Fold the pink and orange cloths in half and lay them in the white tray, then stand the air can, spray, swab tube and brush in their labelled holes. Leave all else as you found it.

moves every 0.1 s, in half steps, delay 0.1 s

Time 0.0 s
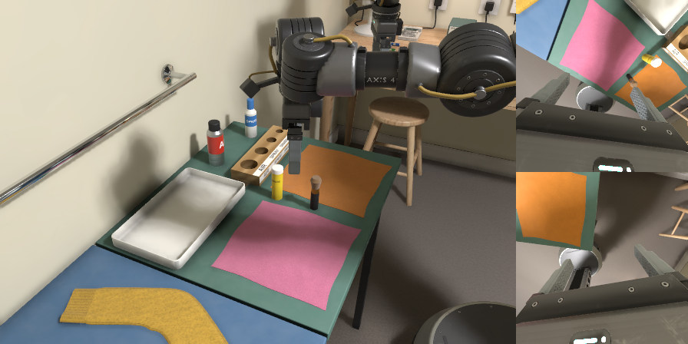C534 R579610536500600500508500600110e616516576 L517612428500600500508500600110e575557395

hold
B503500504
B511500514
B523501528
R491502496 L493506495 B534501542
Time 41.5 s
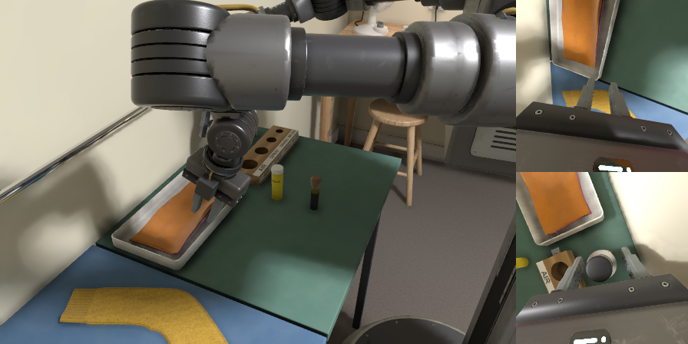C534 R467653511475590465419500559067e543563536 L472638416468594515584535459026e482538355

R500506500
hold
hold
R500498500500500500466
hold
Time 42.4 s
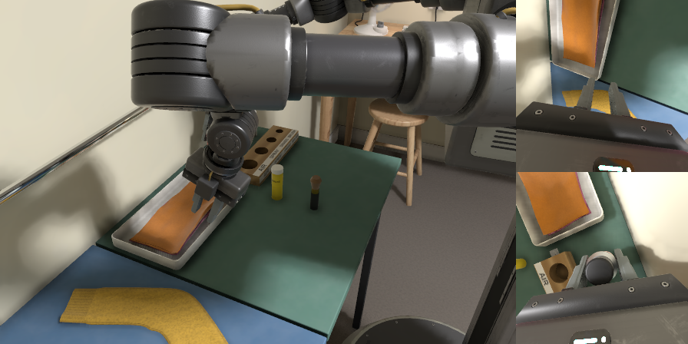C534 R467654511475590465419500559044e542564535 L472638416468594515584535459026e482538355

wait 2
R500492500
R500480500
R502458499
R505444497
R518438487
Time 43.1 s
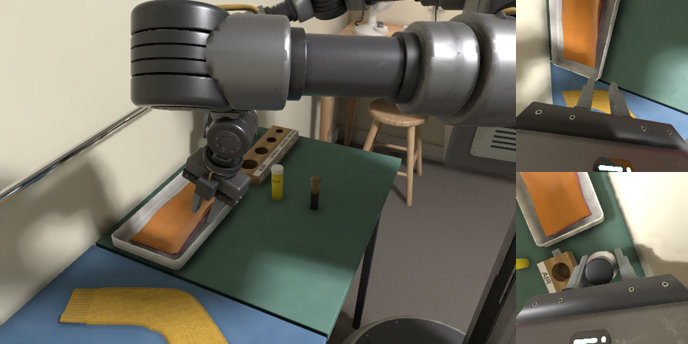C534 R467650511474590465419500559044e543561537 L472638416468594515584535459026e482538355

R534446479e524460542
R555460462e535468549
R572478453e542482550
R579492449e539498545
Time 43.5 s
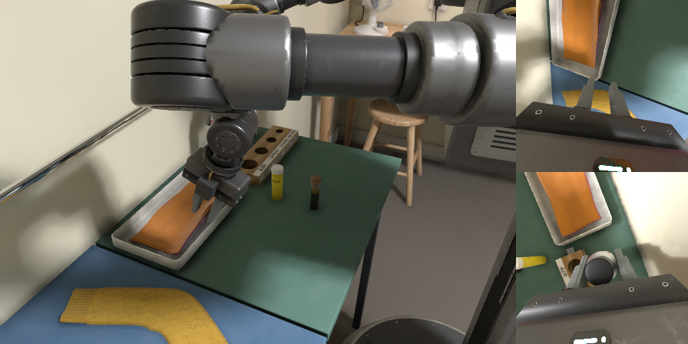C534 R473640507474590466419499559044e547554545 L472638416468594515584535459026e482538355

R575502451e533504534
R561512458
R542518472
R522518485
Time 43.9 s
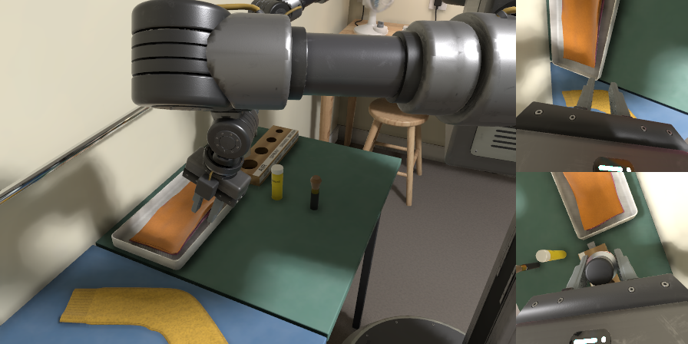C534 R487640498474590465419499559044e554554552 L472638416468594515584535459026e482538355

R509516495
hold
hold
hold
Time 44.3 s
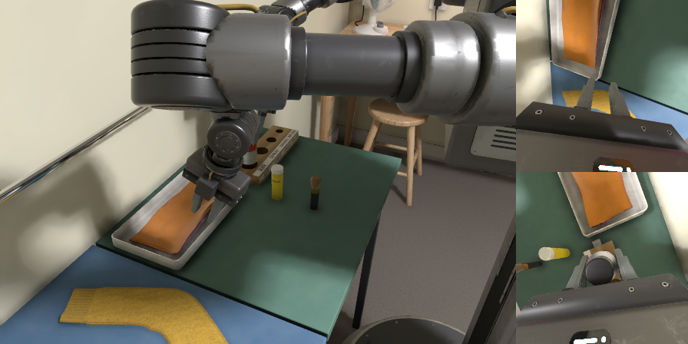C534 R490643496475590465419500559044e555557552 L472638416468594515584535459026e482538355

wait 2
R500500500
R500502500
R502508499
R502514499
R502520499
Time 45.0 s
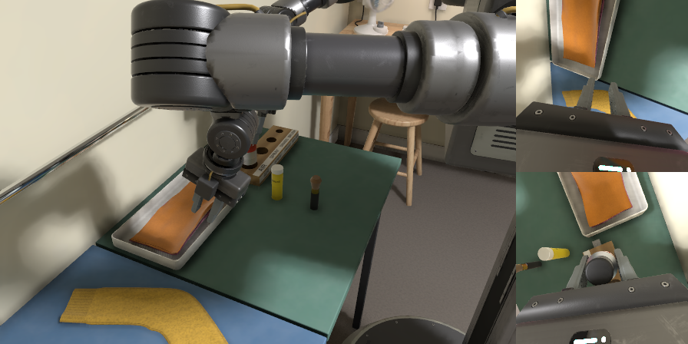C534 R490643496475590465419500559044e555557552 L472638416468594515584535459026e482538355

R500524500
R501528502
R501528502
R500526500
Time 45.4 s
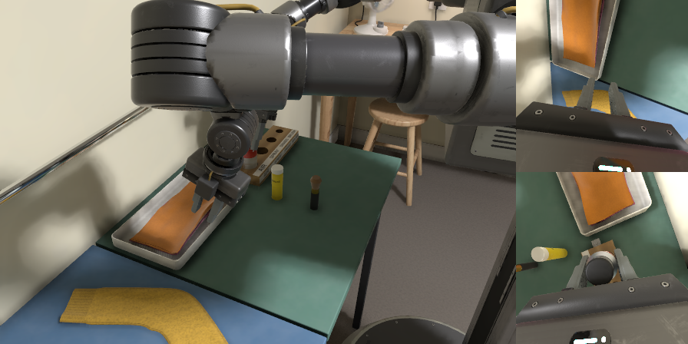C534 R490648496475590465419500559044e555560552 L472638416468594515584535459026e482538355

R500520500
R500510500
hold
R502500499
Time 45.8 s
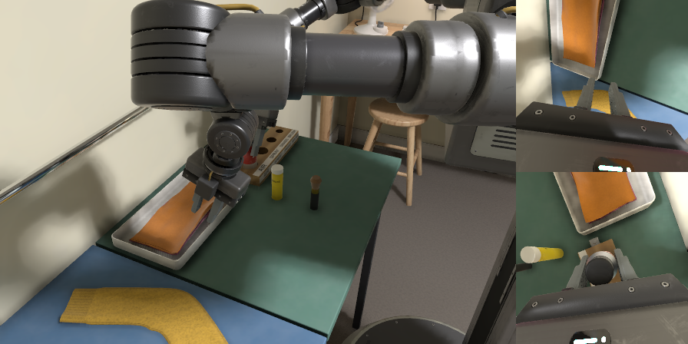C534 R490652496475590465419500559044e555563551 L472638416468594515584535459026e482538355

hold
hold
R500500500500500500518
hold
hold
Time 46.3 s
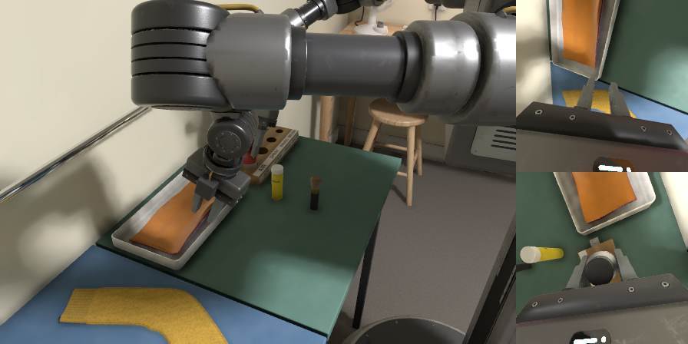C534 R490652496474590465419500559045e555563551 L472638416468594515584535459026e482538355

hold
hold
hold
R504490503
R505480504
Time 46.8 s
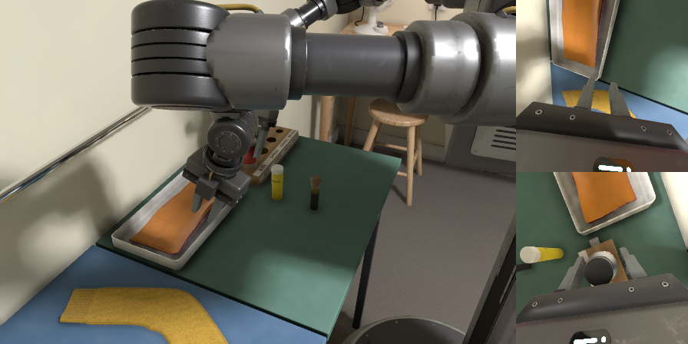C534 R490652496474590465419500559062e555563551 L472638416468594515584535459026e482538355

R506460510
R509444516e511460519
R513430523e516450525
R513430532e522450527
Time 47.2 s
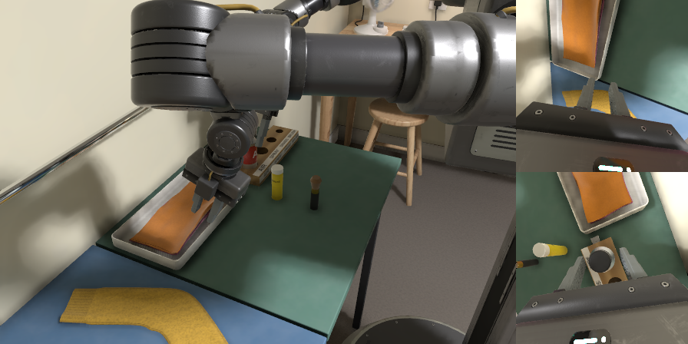C534 R491644498474590465419500559062e556558554 L472638416468594515584535459026e482538355

R511442549
R509460569
R507482590499500498500
R503496604
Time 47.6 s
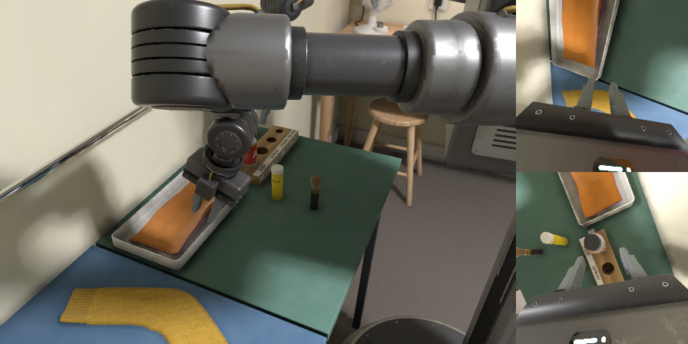C534 R493633509474590465419500559062e562550559 L472638416468594515584535459026e482538356

R501506612
R502506614
R501506612e519490513
R502506609
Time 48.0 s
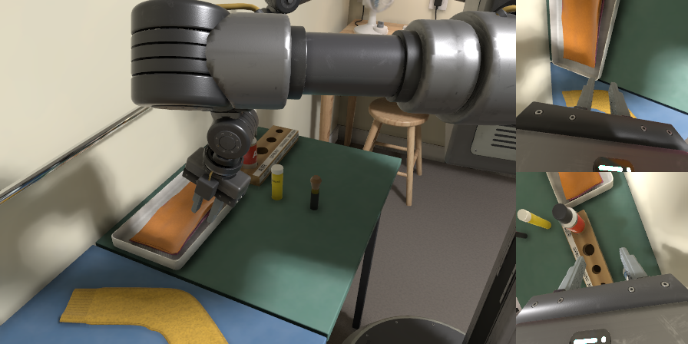C534 R494634531475590465419500559062e569549564 L472638416468594515584535459026e482538355

R500506601
R501506587500502500497
R501504564
R500502541
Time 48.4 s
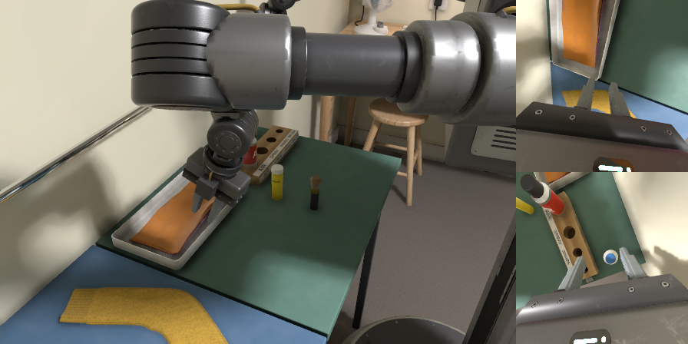C534 R494635550475590464419501559062e570549565 L472638416468594515584535459026e482538355

R500500521
hold
hold
hold
hold
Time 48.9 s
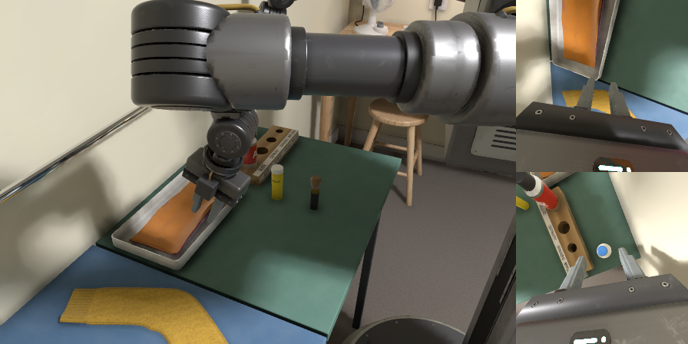C534 R494635554474590465420500559059e570549565 L472638416468594515584535459026e482538355

hold
R499510498
R497524495
R492546491
R488560486501498502500
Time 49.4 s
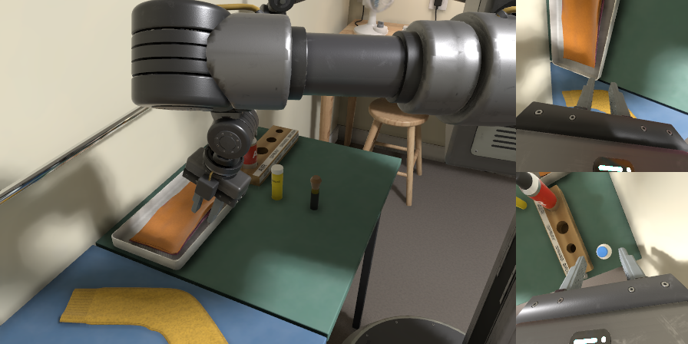C534 R494638553474590465420500559059e569550564 L472638416468594515584535459026e482538355

R487568485
R488564486
R490554487
R494542490
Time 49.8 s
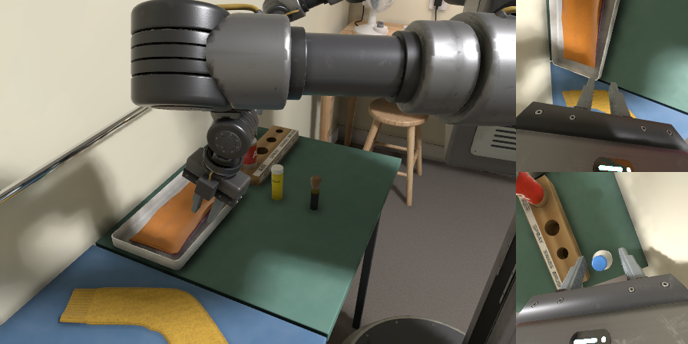C534 R491651550474590465419500559059e565558560 L472638416468594515584535459026e482538355

R496528493
R498520497
hold
hold
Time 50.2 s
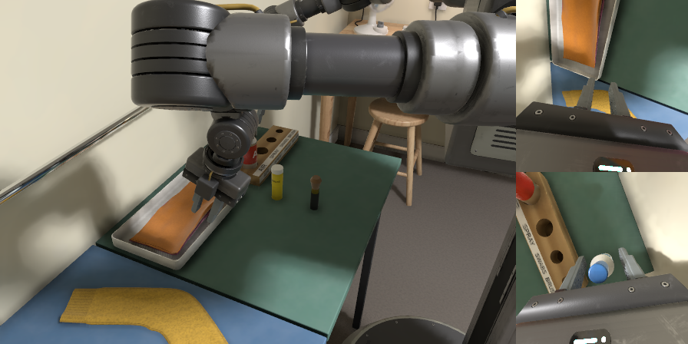C534 R490657549474590465419500559059e563563558 L472638416468594515584535459026e482538355

hold
R500500500500500500465
hold
hold
hold
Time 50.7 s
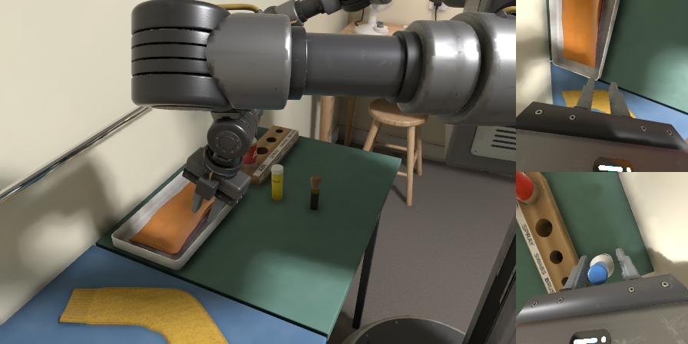C534 R490657549474590465419500559042e562563558 L472638416468594515584535459026e482538355

hold
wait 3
R502490499
R502480499
R500460500
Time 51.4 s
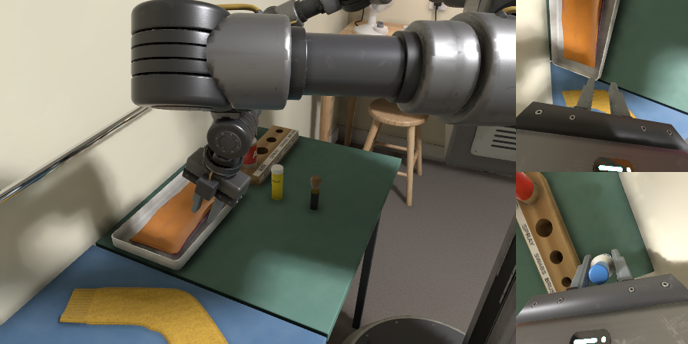C534 R490657549474590465419500559035e563563558 L472638416468594515584535459026e482538355

R502446495
R504438482e514452520
R510444465e519460521
R514460439e521474518
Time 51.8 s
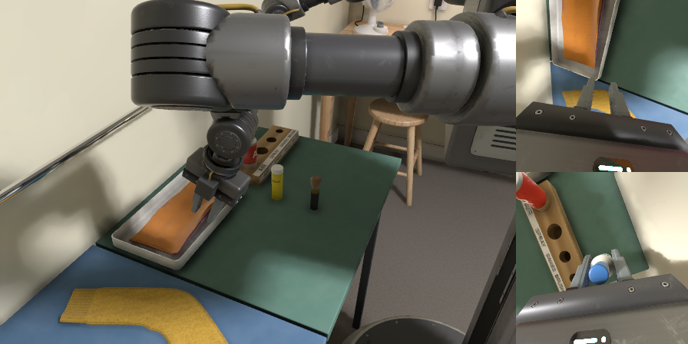C534 R491647548474590465419499559035e565557561 L472638416468594515584535459026e482538355

R519476420e518490515
R521488403e509496508
R523496398
R522502400
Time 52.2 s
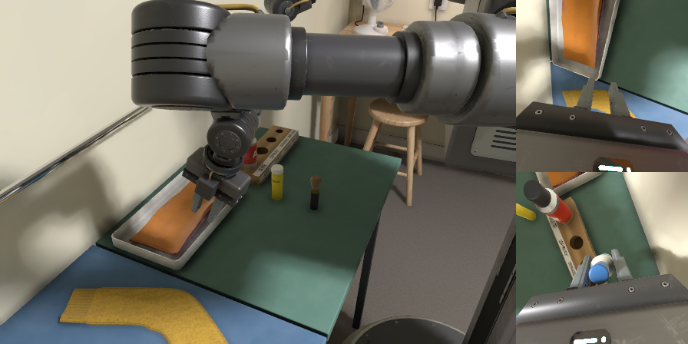C534 R494642534474590465419499559035e569553564 L472638416468594515584535459026e482538355

R522506412
R515512434
R511518455
R507518475
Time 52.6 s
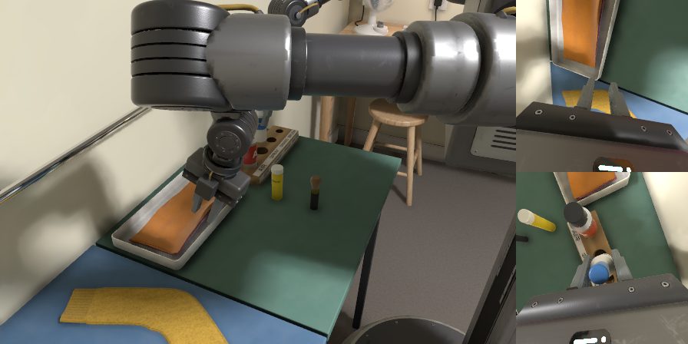C534 R498643516474590465419499559035e568555563 L472638416468594515584535459026e482538355

R501514490
hold
hold
hold
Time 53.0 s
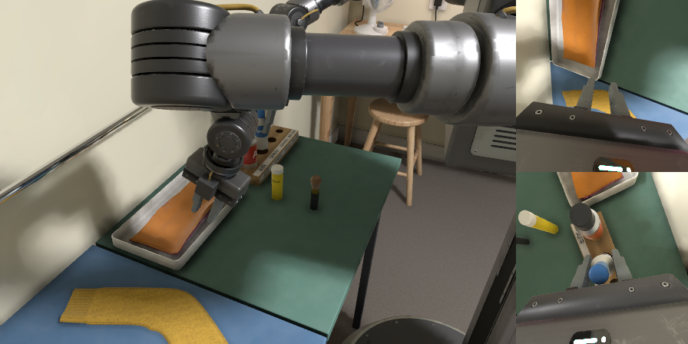C534 R498646513474590465419500559035e567558562 L472638416468594515584535459026e482538355

R502500499
R500502500
R500508500
R500512500
R500518500
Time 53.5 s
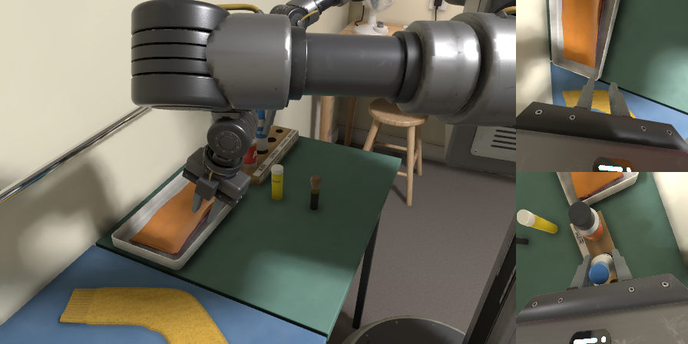C534 R498647513474590465419500559035e567558562 L472638416468594515584535459026e482538355

R500522500
R500528500
R500532500
R500528500
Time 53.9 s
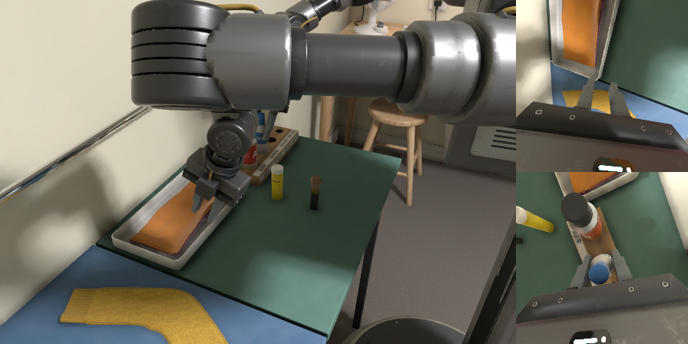C534 R498652513474590465419500559035e567561561 L472638416468594515584535459026e482538355

R501520502
hold
hold
R500500500
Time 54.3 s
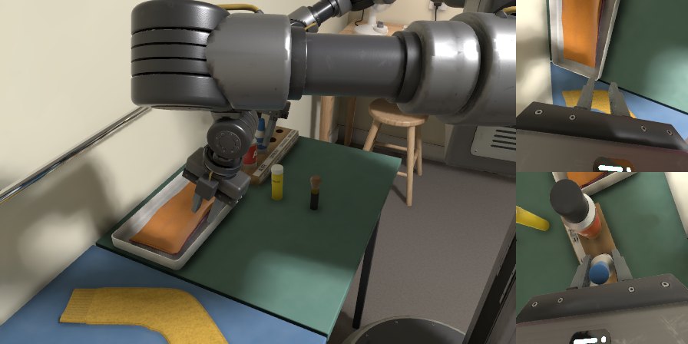C534 R498655513474590465419500559035e566564561 L472638416468594515584535459026e482538355

hold
hold
R500500500500500500518
hold
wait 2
